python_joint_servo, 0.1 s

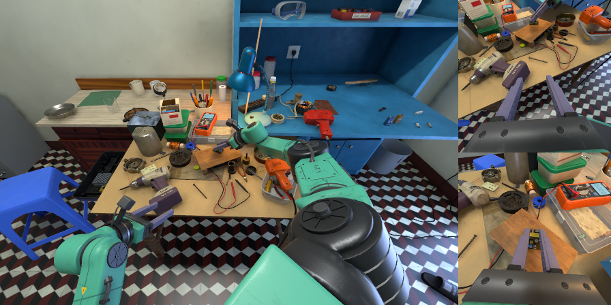R joints 47 61 -78 39 -18 35 -90, 593 -479 95, 73 22 -64, 28 -96 -1, 20. L joints 14 5 -40 108 34 -65 156, 463 -122 139, 30 -74 -60, -93 -37 0, 50. Torso joints 678. Camera 112 -62 655, 51 -52 -69, -71 -70 0
right.servo_j([0.824, 1.065, -1.353, 0.684, -0.314, 0.616, -1.562])
right.gripper.move(0.020)
left.servo_j([0.241, 0.082, -0.699, 1.878, 0.597, -1.141, 2.729])
left.gripper.move(0.050)
torso.move(0.678)

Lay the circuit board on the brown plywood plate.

right.servo_j([0.811, 1.023, -1.348, 0.628, -0.295, 0.612, -1.587])
right.gripper.move(0.000)
left.servo_j([0.241, 0.082, -0.699, 1.879, 0.598, -1.141, 2.729])
